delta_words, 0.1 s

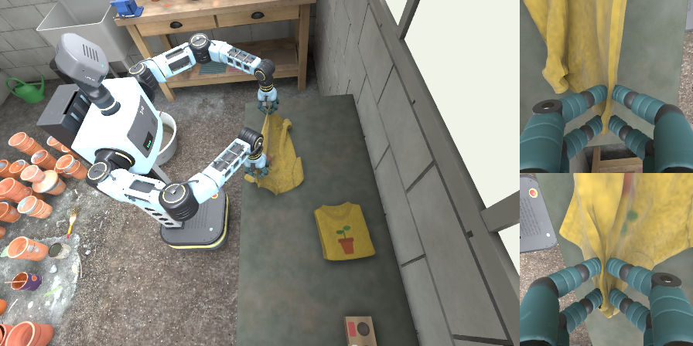R -106 887 520, 0 100 0, 99 0 -15, 0, tips 19 -10 129, 19 6 128, -19 8 129, -19 -9 129. L -54 886 862, 0 100 0, -99 0 15, 0, tips 18 11 129, 19 -6 128, -19 -8 129, -19 8 129. Base. Camera 1805, -10 86 50, 99 11 0

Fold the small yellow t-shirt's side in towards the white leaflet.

R up 2 tipaway 0 close 1t500523486i500467475m500465474r500535474 L left 1 up 2 tipaway 0 close 1t500476486i500533474m500535474r500465474
